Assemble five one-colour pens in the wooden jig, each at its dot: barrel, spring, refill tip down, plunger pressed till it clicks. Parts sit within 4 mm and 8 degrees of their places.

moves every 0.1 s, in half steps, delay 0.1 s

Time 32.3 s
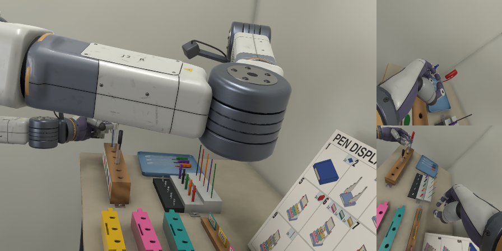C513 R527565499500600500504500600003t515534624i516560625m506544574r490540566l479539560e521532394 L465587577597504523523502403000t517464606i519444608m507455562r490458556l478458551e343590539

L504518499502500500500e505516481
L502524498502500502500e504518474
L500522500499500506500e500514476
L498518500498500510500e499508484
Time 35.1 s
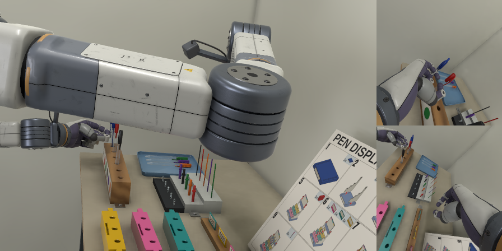C513 R527565498500600500504500600003t515534624i516560625m506544574r490540566l479539560e521532394 L460594576595522522522502402004t518466606i519440608m507456567r490458559l478460553e340594526

L527410510490500533500m500501504r500500504l500500502e557462619
L546440516490500539500r500500502l500500502e589472610
L559470522489502541500m500500502r500500502e611482591
L564488527489502541500i499500500e618488572
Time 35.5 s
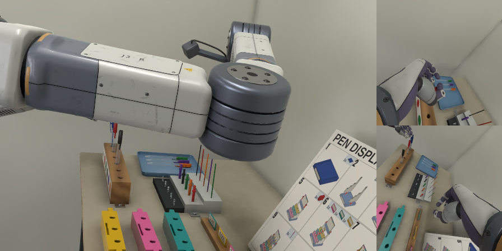C513 R527565499500600500504500600003t515534624i516560625m506544574r490540566l479539560e521532394 L464578578588542520522502402003t518466606i519440608m507457573r490459564l478461557e349587547

L566496527489502541500l500500502e621488554
L566498527489500541500r500501501e621484542
L564502527491500541500
L561510526495502542500
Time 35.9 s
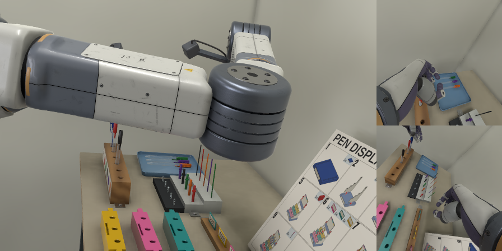C513 R527565499500600500504500600003t515534624i516560625m506544574r490540566l479539560e521532394 L476578583573567516521500402004t518466606i518440608m507456574r490459565l478461559e373585559

L555518525497502542500l501500500
L552522527499500540500
L550526527499498540500
L548530528501498541500
